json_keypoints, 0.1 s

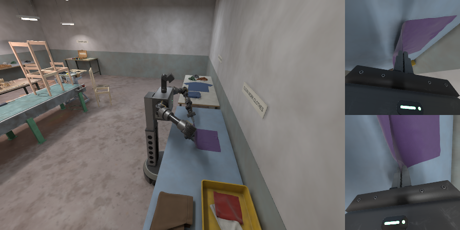R 426 -194 110, 49 24 -84, 86 0 51, 2. L 416 200 117, 39 -62 -68, 86 0 50, 1. Base. Camera 372 -1493 1180, -13 85 -50, 99 16 2
{"right": {"points": [366.4, -222.4, 210.5, 416.2, -193.9, 104.6, 435.0, -193.9, 115.6]}, "left": {"points": [369.0, 273.4, 198.6, 425.6, 199.5, 122.0, 407.1, 199.6, 111.3]}, "base": [0.0, 0.0, 0.000]}

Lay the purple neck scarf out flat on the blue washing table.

{"right": {"points": [346.6, -223.9, 190.9, 393.4, -194.9, 83.9, 411.1, -195.0, 93.4]}, "left": {"points": [346.1, 271.5, 176.9, 400.4, 198.5, 98.0, 382.8, 198.6, 88.4]}, "base": [0.1, 0.0, 0.000]}
